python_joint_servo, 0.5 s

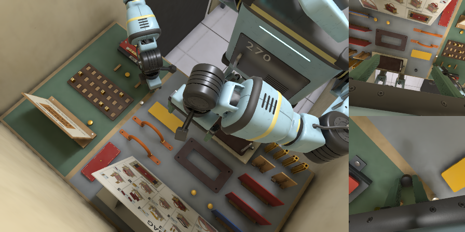R joints 67 70 -92 123 61 -68 -94, 302 -329 16, 1 1 -100, 46 89 1, 24. L joints 117 -2 -81 65 -78 104 -110, 459 -60 398, 0 0 -100, 0 -100 0, 110. Torso joints 506. Base. Camera 726 27 1115, -33 -17 -93, -63 77 9
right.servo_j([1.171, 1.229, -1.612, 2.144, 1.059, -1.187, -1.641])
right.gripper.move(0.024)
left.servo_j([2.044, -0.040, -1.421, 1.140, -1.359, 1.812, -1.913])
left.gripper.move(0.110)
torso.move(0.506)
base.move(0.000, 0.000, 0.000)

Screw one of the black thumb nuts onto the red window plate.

right.servo_j([1.225, 1.373, -1.556, 2.244, 1.160, -1.239, -1.721])
right.gripper.move(0.000)
left.servo_j([2.044, -0.041, -1.421, 1.140, -1.359, 1.812, -1.912])
